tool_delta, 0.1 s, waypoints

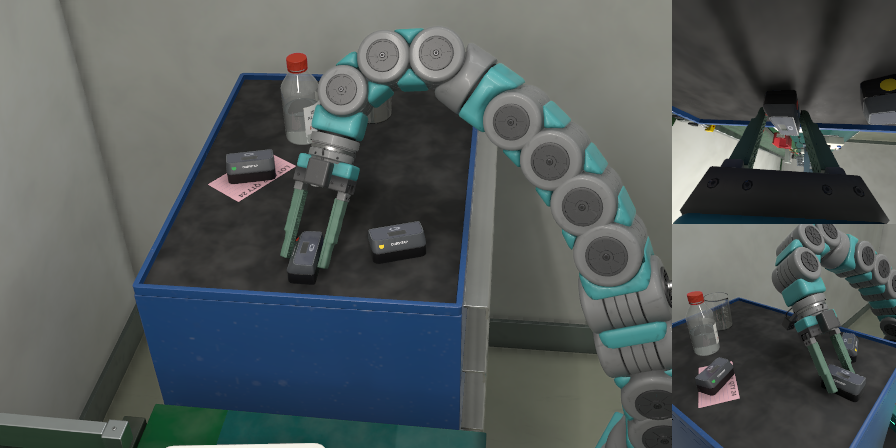R -100 816 990, -30 77 -57, 91 5 -42, 47. Camera 1686, -4 61 79, 100 7 0

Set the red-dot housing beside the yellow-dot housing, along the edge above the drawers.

R500499500500500500486
